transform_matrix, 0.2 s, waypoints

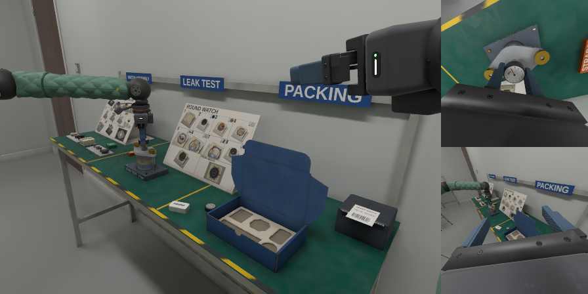R 581 -452 436, 58 81 -11, 81 -56 15, 110. L 759 348 135, 0 0 -100, 56 83 0, 40. Base. Camera 255 -556 438, 69 65 -31, 69 -73 1
right matrix: -0.061 0.812 0.580 0.581 0.172 -0.564 0.808 -0.452 0.983 0.149 -0.106 0.436; gripper: 0.110
left matrix: -0.829 0.559 -0.002 0.759 0.559 0.829 0.000 0.348 0.002 -0.001 -1.000 0.135; gripper: 0.040
base: 0.000 0.000 0.000

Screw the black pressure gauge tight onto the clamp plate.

right matrix: -0.062 0.812 0.580 0.581 0.172 -0.564 0.808 -0.452 0.983 0.150 -0.105 0.436
left matrix: -0.957 0.289 -0.003 0.759 0.289 0.957 0.000 0.348 0.003 -0.001 -1.000 0.135; gripper: 0.055
